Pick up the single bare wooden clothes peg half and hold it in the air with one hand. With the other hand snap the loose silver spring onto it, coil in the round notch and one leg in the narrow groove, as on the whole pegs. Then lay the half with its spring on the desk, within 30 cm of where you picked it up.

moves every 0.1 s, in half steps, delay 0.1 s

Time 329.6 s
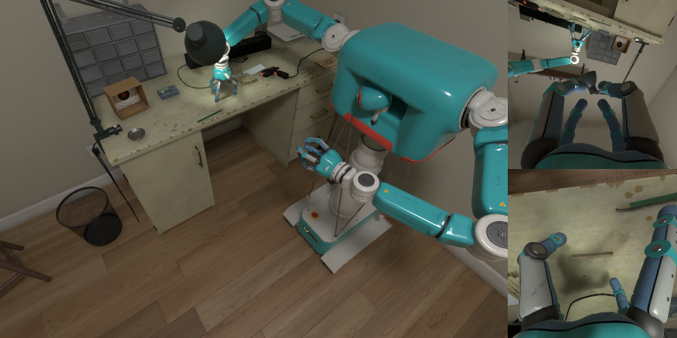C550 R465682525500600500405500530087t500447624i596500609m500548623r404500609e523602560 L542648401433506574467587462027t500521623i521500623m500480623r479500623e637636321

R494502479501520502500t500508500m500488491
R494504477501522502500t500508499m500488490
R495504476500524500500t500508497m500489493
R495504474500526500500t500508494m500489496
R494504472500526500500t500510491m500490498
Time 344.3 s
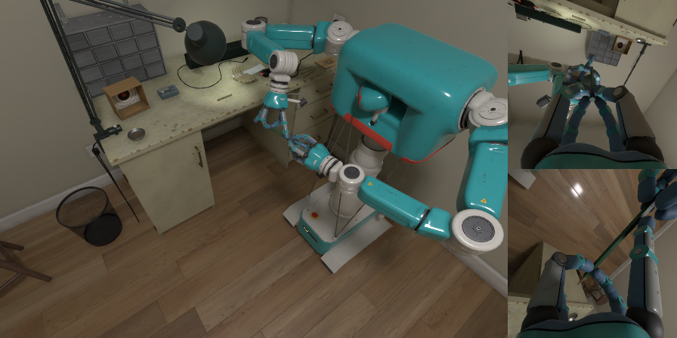C550 R517651427486591462423465446002t500493612i581500620m500508611r419500620e501612516 L534649408433506574467587462007t500510623i511500624m500489623r489500624e628638325

Lt500501500i499500499r506500500
Lt500495497i492500495m500506496r507500496
Lt500486491i480500487m500517488r519500487
Lt500479486i472500479m500525480r526500478
Lt500484490i477500484m500520486r521500484
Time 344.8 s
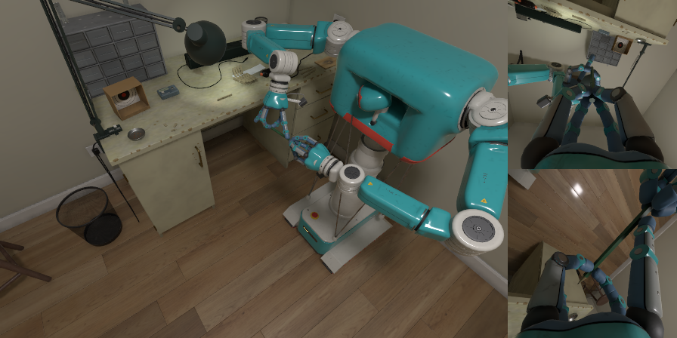C550 R517651427486591461423465446002t500493612i582500620m500508611r419500620e501612516 L534649408433506574467587462002t500508623i509500623m500493622r493500623e628638325

Li478500485
Lm500519487r520500486
hold
Rt500507494i502500499m500490493r497500498
Rt500502498i501500500m500497498r499500499
Rt500499500m500501500r499500500
Rt500498500i499500501m500502500
Rt500496500i501500499m500504500
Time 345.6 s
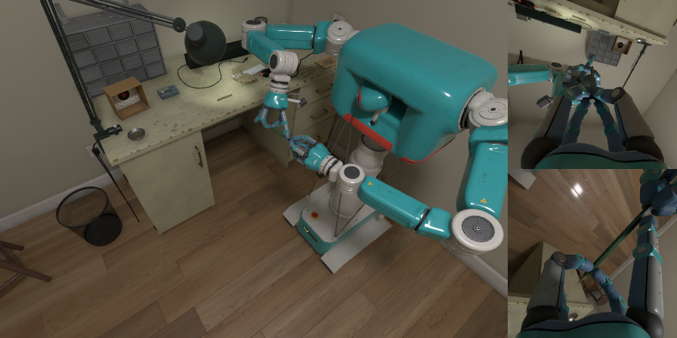C550 R517651427486591462423465446004t500492612i583500619m500509611r419500620e501612516 L534649408433506574467587462001t500508623i509500623m500493622r493500623e628638325

Rt500495500i501500499m500505500
Rt500490500i505500496m500509500r493500495
Ri514500490r489500492
Rr489500492
Ri514500488r491500493
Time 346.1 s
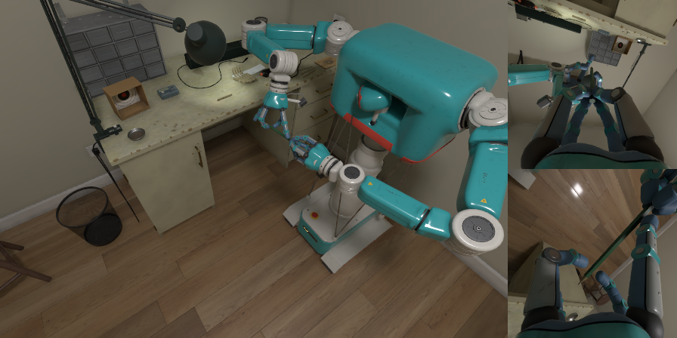C550 R517651427486591462423465446021t500482612i586500617m500517611r412500615e501612516 L534649408433506574467587462001t500508623i509500623m500493622r493500623e628638325

Ri507500494r494500495
R499496498 Li478501485m501519487r521501485
R497494497 Li478501485m501519487r520501485
R498492501i503500497 Li478501485m501519487r520501485
R498490507r499500499 Li478501486m501519487r520501486
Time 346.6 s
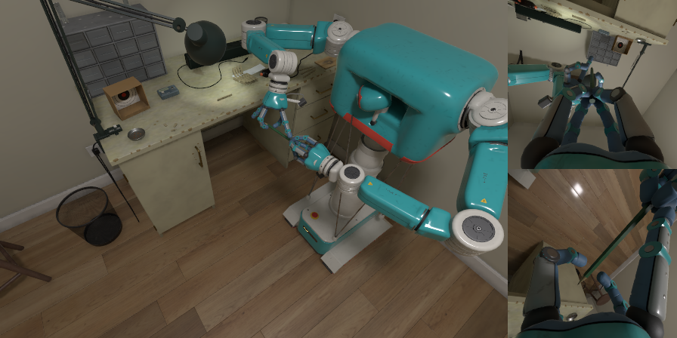C550 R516650427486591462423465446024t500481612i594500611m500518611r405500609e501612516 L534649408433506574467587462001t500508623i509500623m500493622r493500622e628638325

R497486514 Li478501486m501519487r520501486
R495480521 Li478502486m501519487r520502486
R494476525 Li478502485m501519487r520502486
R494476525 L500498500i478502485m501519487r520502486
R497484516 L495502491501496497500i478502485m501519487r520502486
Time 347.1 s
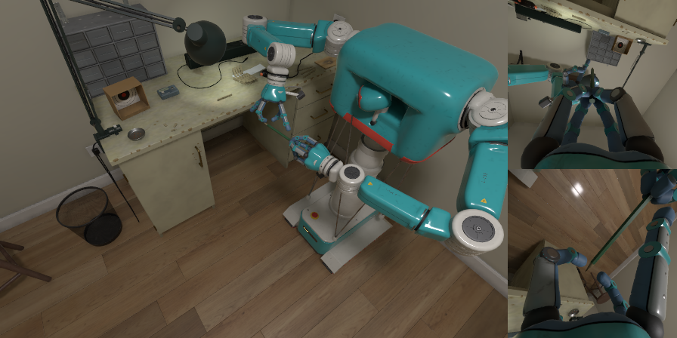C550 R515646432486591461424465446024t500481612i593500611m500518611r404500608e502608522 L534649408433506574467587462001t500508623i509500623m500493622r493500622e628638325

L489508481504490494500i478502485m501519487r520502486
L479516467507484491500i478502485m501519487r520502486
L472526453508478488500i478502485m501519487r520502486
R502498495499500498500 L467536440512472485500i478502485m501519487r520502486
R504498488496500495500e500498494 L465544428515466482500i478502485m501519487r520502486
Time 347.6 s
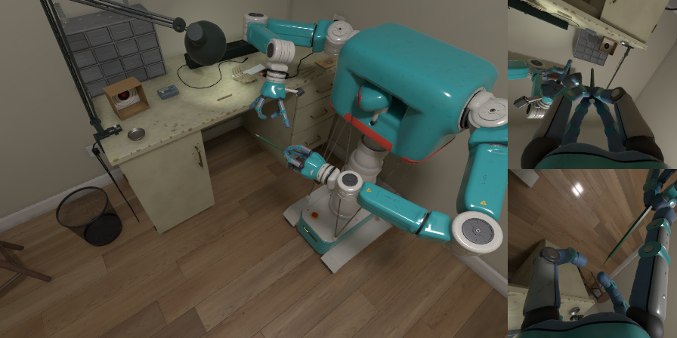C550 R514645433486591461423465446024t500481612i593500611m500518611r404500608e502608523 L528654399423508564480591464001t500508623i509500623m500493622r493500622e629640326

R506498481494502489500 L468548420516464481500i478502485m501519487r520502486
R511500477492504484500 L474552418516462481500i478502485m501519487r520502486
R512502470491506480500 L480558418516462481500i478502485m501519487r520502486
R512500464487508477500 L487558418516464481500i478502485m501519487r520502486
R512498464487508475500 L493562413515462482500i478502485m501519487r520502486
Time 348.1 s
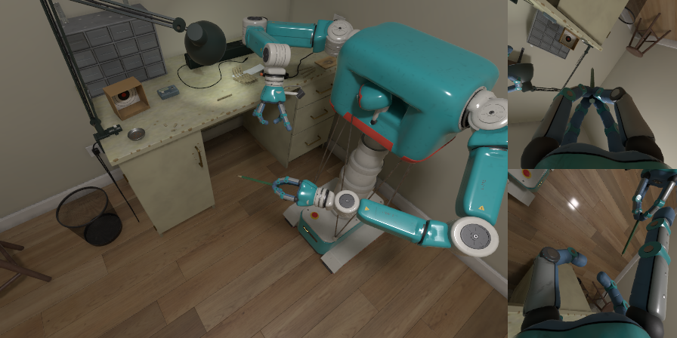C550 R517646425499589454416474452024t500481612i593500611m500518611r404500608e501611519 L520671374407517533510597478001t500508623i509500623m500493622r493500622e636650329

R513498465488508473500 L500564413515462482500i478502485m501519487r520502486
R511498466488510473500 L508566416515462484500i478503485m501519487r520503486
R509498467488510473500 L514568416515462484500i478503485m501519487r520503486
R506498470490510472500 L522572415515462484500i478503485m501519487r520503486e521526511
R505498473489512470500 L528572415515462482500i478503485m501519487r520503486e521524511
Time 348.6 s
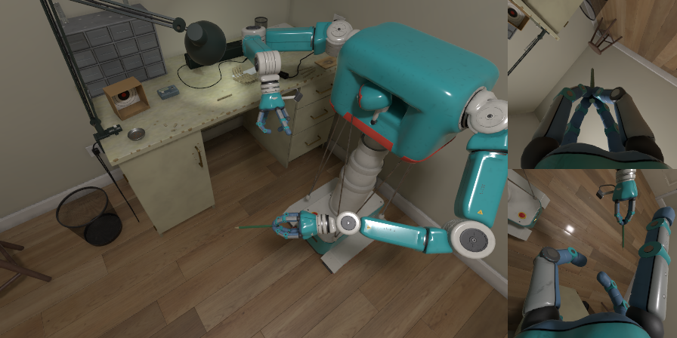C550 R520646415517581444408493462024t500481612i593500611m500518611r404500608e501618516 L522691349405530502530595500001t500508623i509500623m500493622r493500622e642659333

R503498473488512468500 L538574418515462482500i478503485m502519487r520503486e525528516
R502498476488512468500 L543574420515460484500i478503485m502519487r520503486e524530519
R499500479491512469500 L551576424513460484500i478503486m502519487r520503487e525530521
R495502481490512467500 L558576427513460484500i478503486m502519487r520503487e525528521
R493502481490514467500 L565574429512460485500i478503485m502519487r520503486
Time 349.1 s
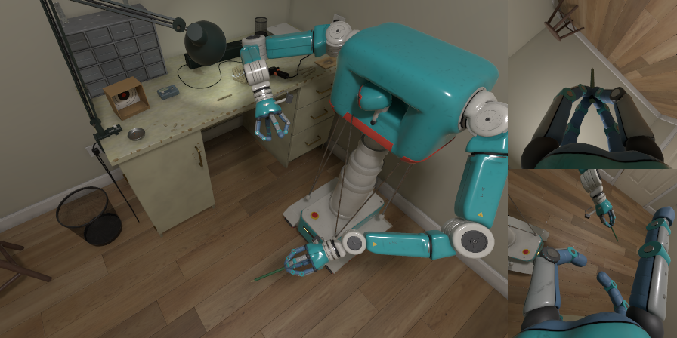C550 R519646408533567433406518472024t500481612i593500611m500518611r404500608e503627515 L534713326416546474540588526001t500508623i509500623m500493622r493500623e649667337

R490504484492514467500 L573576431511460483500t501484490i478503485m502519487r520503486
R488506485491514465500 L579576437511460483500i478503485m502519487r520503486
R485510488491514465500 L585574441510460486500i478503485m502519487r520503486
R484512491491516465500 L593572445508460486500i478503485m502519487r520503486e525518521
R483514494493516464500 L598570449507460485500i478503485m502519487r520503486
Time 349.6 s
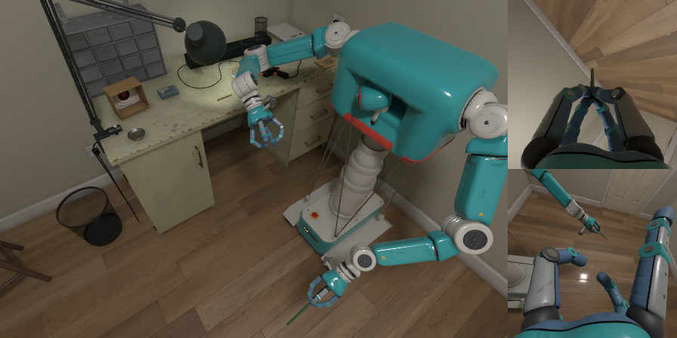C550 R515648404542548423414547482024t500481612i593500611m500518611r404500608e506637515 L557735307438561450538578549001t500508623i509500623m500493622r493500622e656673343

R482518496493516464500 L605566455507460485500i478503485m502519487r520503486
R480520499492516462500 L610566462507460485500i478503485m502518487r520503486
R481524501492516462500 L615562464506460483500i478503485m502518487r520503486
R479526501493516464500 L615558470505460483500i478503485m502518487r520503486e521512516
R481526505494514466500 L607548478501464487500i478503485m502518488r520503487e519510512
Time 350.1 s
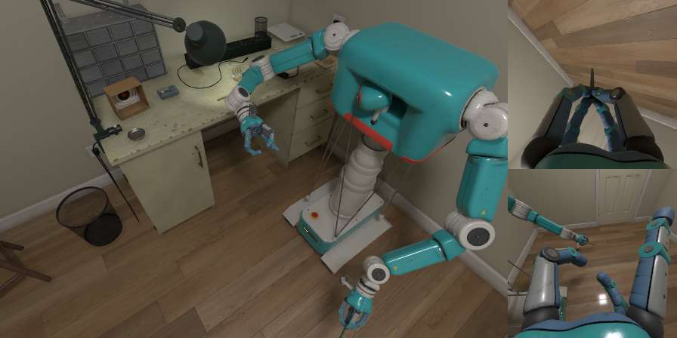C550 R510654403543529415431572489024t500481612i593500611m500518611r404500608e510647517 L584752296467571437528571565001t500508623i509500623m500493622r493500622e662677348

R483522506496514472500 L591536486501472487500i478503485m502518488r520503487
R489518504497510480500 L565524491501480491500i478503485m502518488r520503487
R492512503498506488500 L543516495500486494500i478503485m502518488r520503487
R499504503500502494500 L521506499t501484489i478503485m502518488r520503486
Li478503485m502518488r520503486
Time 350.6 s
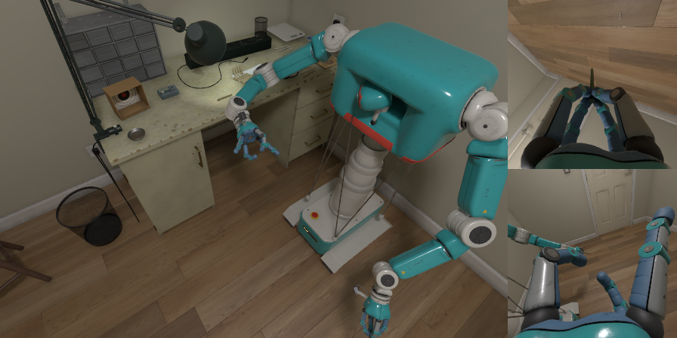C550 R506659404540517410447584492024t500481612i593500611m500518611r404500608e515655518 L604760293487573433520568571001t500508623i509500623m500493622r493500623e666679351

L502496499500500500500i478503485m502518488r520504486
L500496500i478503485m502518488r520504487
Li478503485m502519488r520503487
Re512520491 Li478503485m502519488r520503487
R502496499e527542481 Li478503485m502519488r520503487
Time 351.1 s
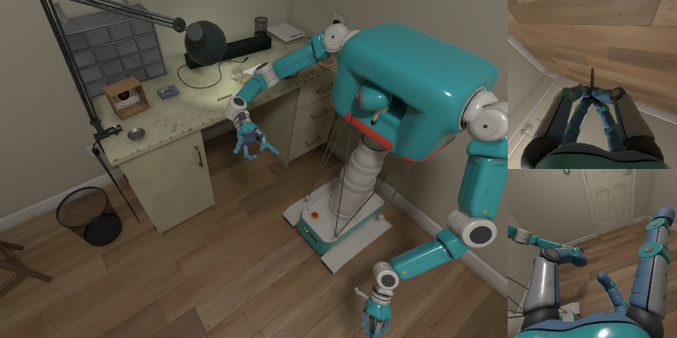C550 R506659404540517410447584492024t500481612i593500611m500518611r404500608e516657518 L604760293487573433520568571001t500507622i509500623m500492622r493500623e666679351

Re536550472 Li478503485m502519487r520503486
Re541550468 Li478503485m502519487r520503486
Re542548463 Li478503485m502519487r520503486
R500498500e544544458 Li478503484m502519487r520503486
Re545538454 Lt501485490i478503484m502519487r520503486
